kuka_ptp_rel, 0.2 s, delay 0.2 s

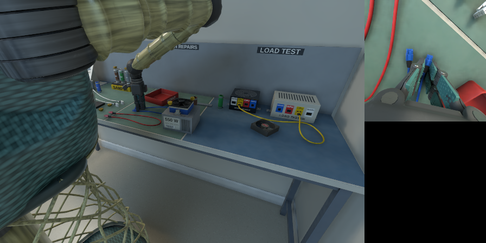R joints 97 -1 59 99 93 59 -26, 567 234 868, 0 0 -100, 83 55 0, 13. Torso joints 760. Base. Camera -29 -564 1318, 67 54 -50, 62 -78 -2

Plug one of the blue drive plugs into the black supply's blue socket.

PTP_REL {A1 0.02, A2 -0.02, A3 0.00, A4 0.12, A5 -0.16, A6 -0.11, A7 0.16}
GRIP(6.6)
